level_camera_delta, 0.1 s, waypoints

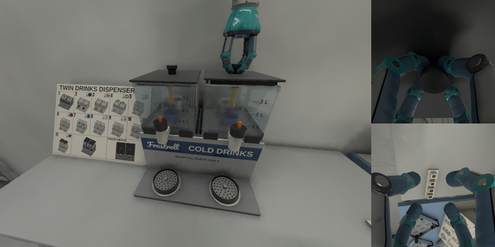R 296 105 75, 21 96 20, 72 -29 63, 42, tips 0 -28 123, 28 0 123, 0 28 123, -28 0 123. L 136 42 375, 0 100 -5, 81 3 59, 17, tips 0 16 122, 15 0 122, 0 -15 122, -16 0 122. Base. Head 30 30. Camera 1122, 0 50 87, 100 0 0

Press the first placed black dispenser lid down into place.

R500500499500501500501t500500500i498500500m500500500r500500500 L501504499505500499485t500478486i470500478m500530478r533500476 B500500500 E498500
